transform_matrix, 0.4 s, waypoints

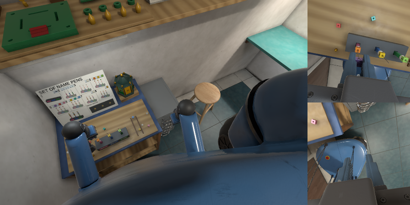R 312 -250 199, 10 0 -100, 0 -100 0, 28. L 402 227 195, 18 3 -98, 13 -99 0, 14. Base. Camera 92 -24 927, 47 -18 -87, -35 -94 0
right matrix: 0.995 -0.002 0.098 0.312 -0.002 -1.000 0.000 -0.250 0.098 0.000 -0.995 0.199; gripper: 0.028
left matrix: 0.976 0.125 0.176 0.402 0.122 -0.992 0.027 0.227 0.178 -0.005 -0.984 0.195; gripper: 0.014
base: 0.000 0.000 0.000

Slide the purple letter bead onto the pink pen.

left matrix: 0.976 0.125 0.176 0.403 0.122 -0.992 0.027 0.227 0.178 -0.005 -0.984 0.179; gripper: 0.010
